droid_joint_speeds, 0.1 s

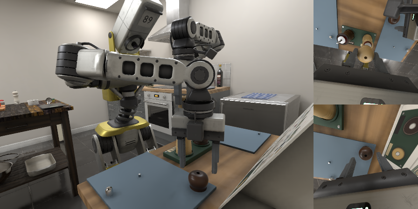R joints 96 14 -104 62 -78 82 -75, 552 -79 68, 0 0 -100, 85 53 0, 62. L joints 113 16 -97 91 -67 90 80, 417 13 197, -1 0 -100, 11 -99 -1, 46. Torso joints 384. Base. Camera 792 -356 284, -81 56 -19, 58 81 -5

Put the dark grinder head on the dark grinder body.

[0.00, 0.00, 0.00, -0.01, 0.00, 0.00, 0.00, 0.43, -0.01, -0.03, 0.00, -0.04, 0.00, 0.00, -0.01, 0.64, 0.000, 0.000, 0.000, 0.00]
